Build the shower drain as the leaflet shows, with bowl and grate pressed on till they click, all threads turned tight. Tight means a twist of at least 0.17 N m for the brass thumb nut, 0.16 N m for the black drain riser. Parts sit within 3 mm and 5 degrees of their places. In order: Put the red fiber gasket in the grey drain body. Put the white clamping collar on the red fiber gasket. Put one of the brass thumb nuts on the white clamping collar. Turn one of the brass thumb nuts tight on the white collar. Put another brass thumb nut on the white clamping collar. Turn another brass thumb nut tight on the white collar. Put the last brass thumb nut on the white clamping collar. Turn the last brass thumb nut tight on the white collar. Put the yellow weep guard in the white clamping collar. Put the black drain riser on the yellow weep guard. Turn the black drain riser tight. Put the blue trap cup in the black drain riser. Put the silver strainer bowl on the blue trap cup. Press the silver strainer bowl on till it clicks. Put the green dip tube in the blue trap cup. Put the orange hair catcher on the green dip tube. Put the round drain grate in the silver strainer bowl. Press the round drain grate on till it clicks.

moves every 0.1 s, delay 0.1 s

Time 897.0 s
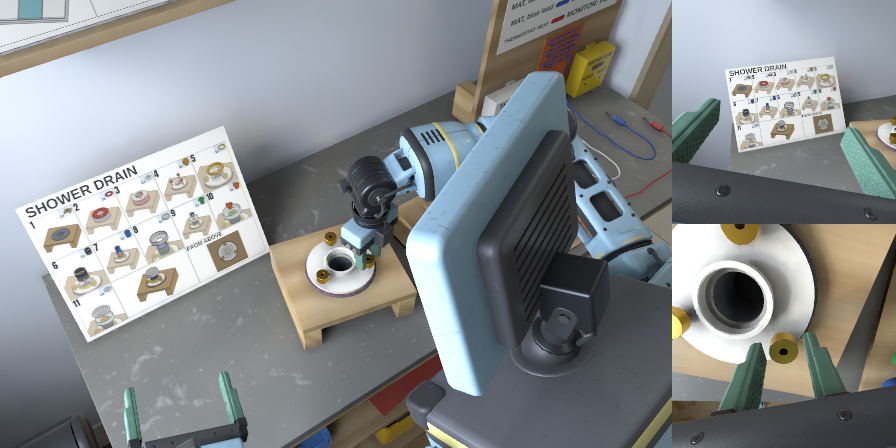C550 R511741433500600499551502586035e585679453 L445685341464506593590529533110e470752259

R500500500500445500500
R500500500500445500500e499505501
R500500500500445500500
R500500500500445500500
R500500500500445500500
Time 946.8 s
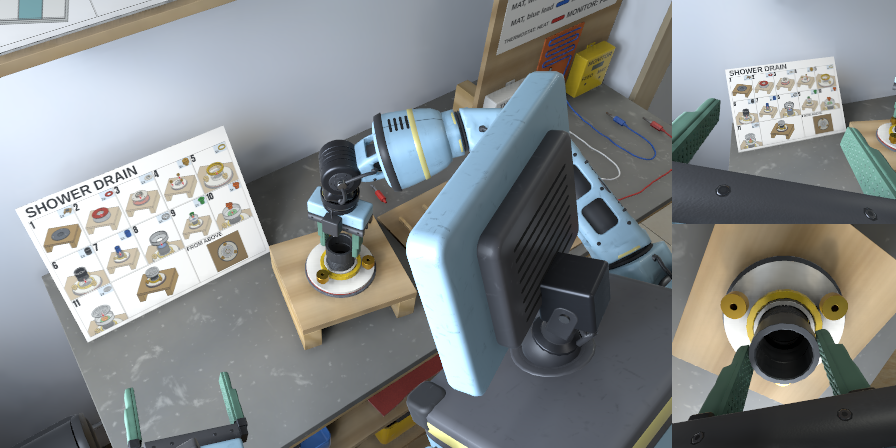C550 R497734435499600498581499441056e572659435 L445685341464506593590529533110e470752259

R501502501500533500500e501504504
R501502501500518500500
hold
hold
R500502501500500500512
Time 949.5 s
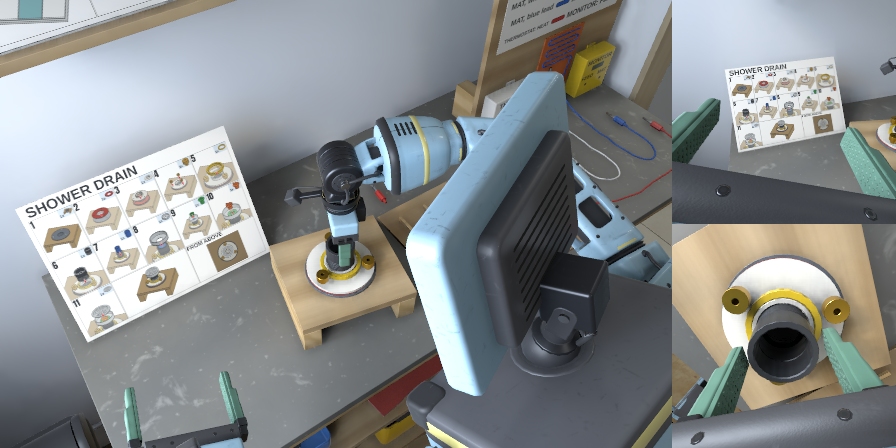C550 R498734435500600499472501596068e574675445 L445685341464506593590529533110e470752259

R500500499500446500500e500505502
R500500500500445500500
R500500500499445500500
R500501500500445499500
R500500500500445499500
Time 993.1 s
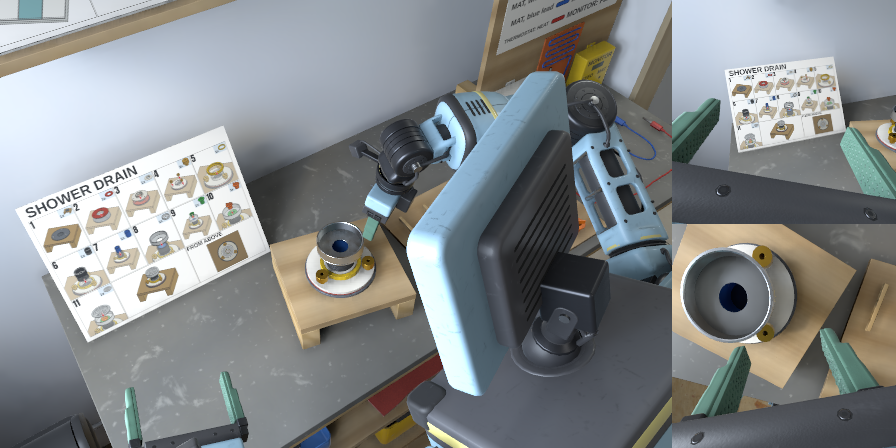C550 R517720439480597511547499588064e598668454 L445685341464506593590529532110e470753259

R546514508506499504500
R546518508503500499500
R545521507499500494500
R545525506496500491500
R543530504493500489500e529515502
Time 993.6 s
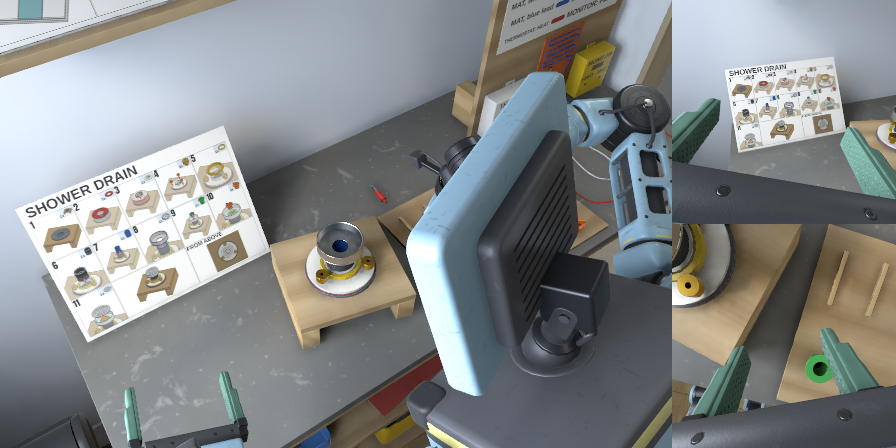C550 R545731444481597516546495588064e628676459 L445685341464506593590529533110e470752259

R539534503492499489500e523515501
R532537502492499490500e517518502
R525538501492500491500e509517502
R515531501493500493500
R506521500495500496500
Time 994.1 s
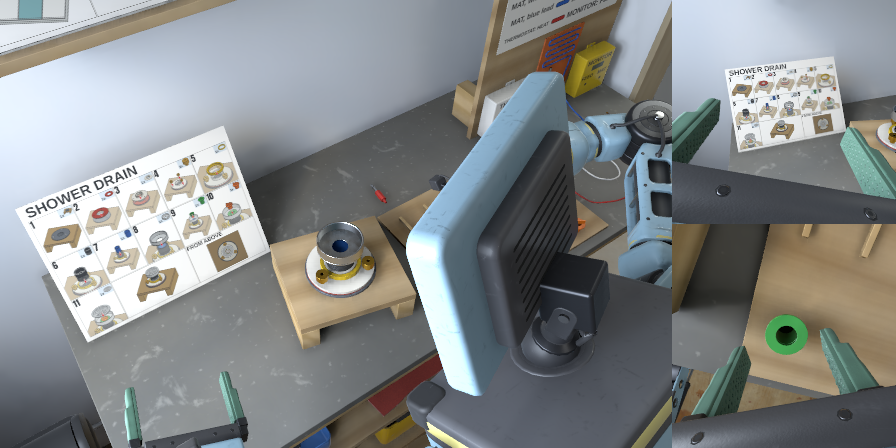C550 R560750445497600501545500589064e636685460 L445685341464506593590529533110e470752259

R502511500498500498500
hold
hold
hold
R499505499
R499511498
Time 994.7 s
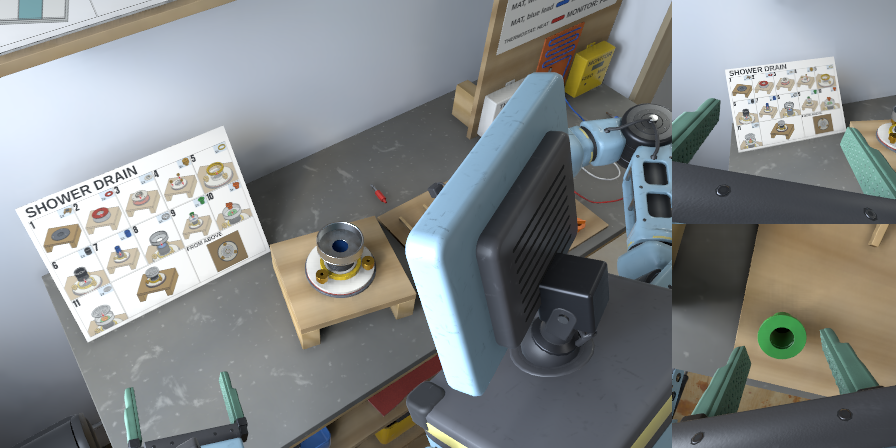C550 R561753445499600499545501589064e636686460 L445685341464506593590529533110e470752259

R500513498
R500511499
R500507500
hold
hold
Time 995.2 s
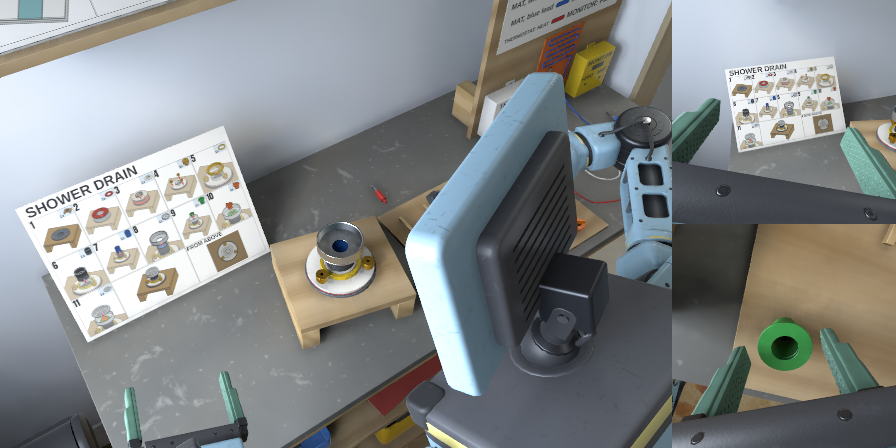C550 R561758444499600499545501589064e634688461 L445685341464506593590529533110e470752259

hold
R500500500500500500460
R500500500500500500460
R500500500500500500460
R500500500500500500460
R500500500500500500490
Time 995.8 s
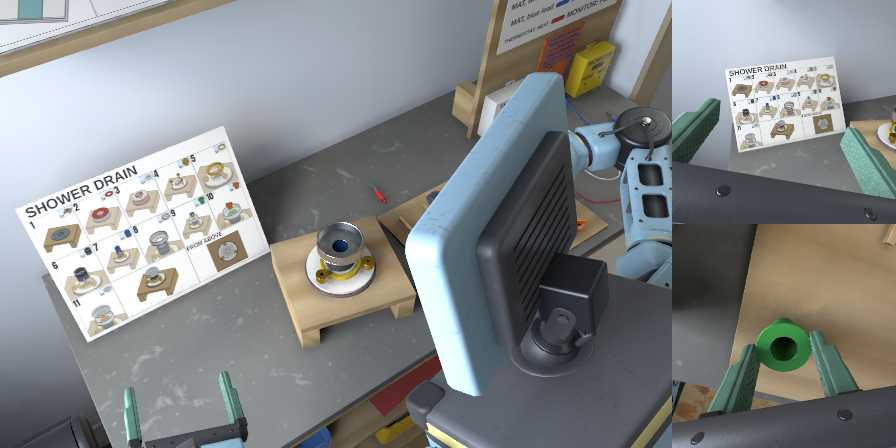C550 R561759444499600499545501589046e634688461 L445685341464506593590529533110e470752259

R500500500500500500490
R499494500500500500490
R499483500
R495470500
R488459499e492481498
R480455497e483476498
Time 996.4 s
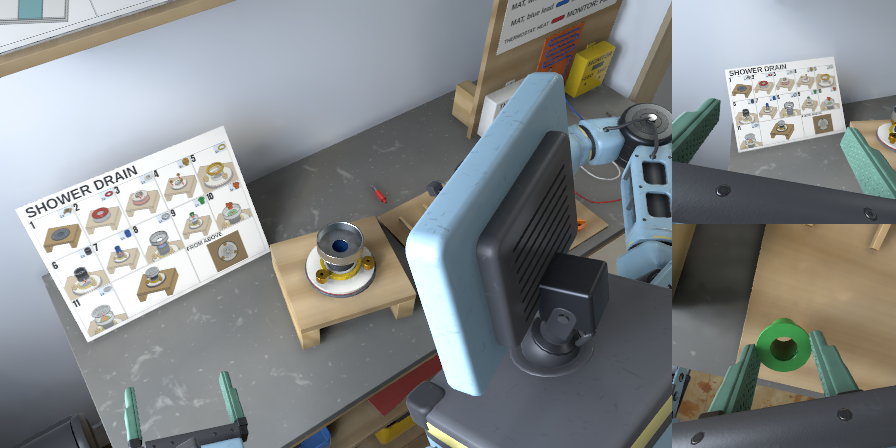C550 R559749444499600499545501589046e635686460 L445685341464506593590529533110e470752259

R473456496500501500500e475475497
R468460495e467477496
R464463495e464479495
R460466495e461480493
R458470494
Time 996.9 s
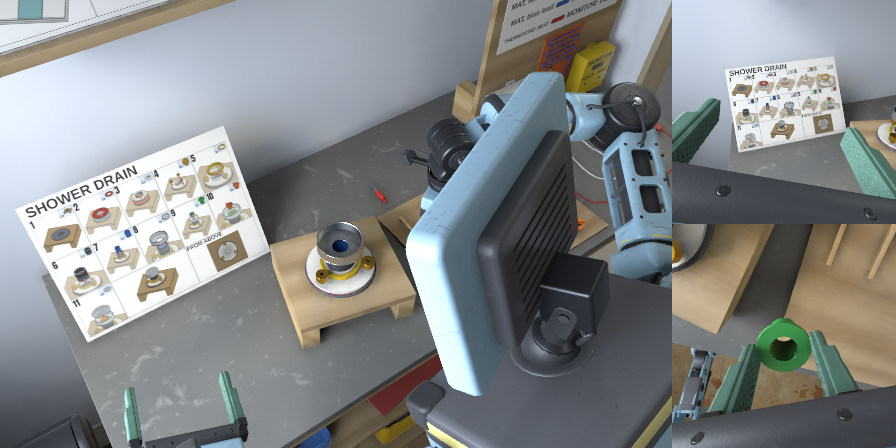C550 R540725442499600499545501589046e616671458 L445685341464506593590529533110e470752259

R456472494
R455475493500501500500
R453479493
R452482493
R451489493
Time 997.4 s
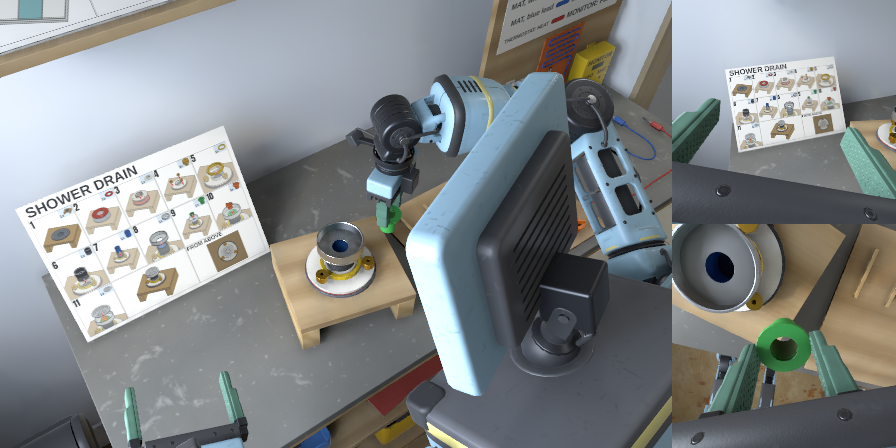C550 R518713438500600498546502589046e596665452 L445685341464506593590529533110e470752259

R451497493
R460506494
R476514497e479505489
R490515500
R497508501
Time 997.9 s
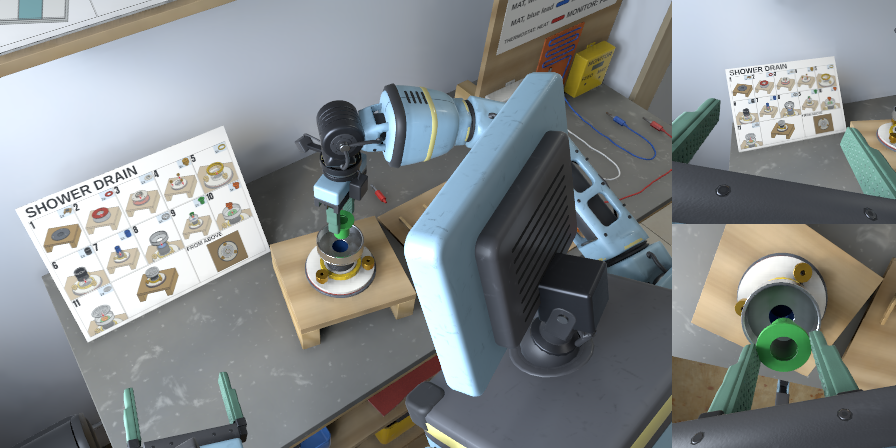C550 R497715435500600498546502589046e574667441 L444685341464506593590529533110e470752259

hold
hold
hold
R500507499
R500515499
R500517499
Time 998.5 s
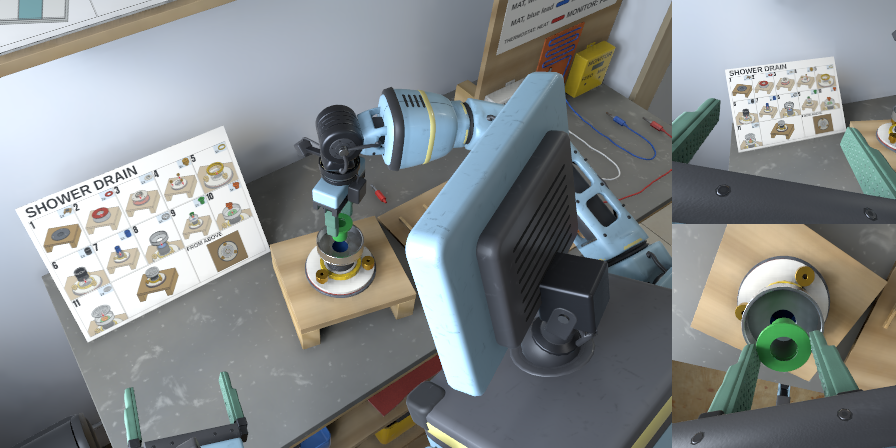C550 R497717435499600498546502589046e574668442 L445685341464506593590529533110e470752259

R500513499
R500509500
R500507500
hold
hold
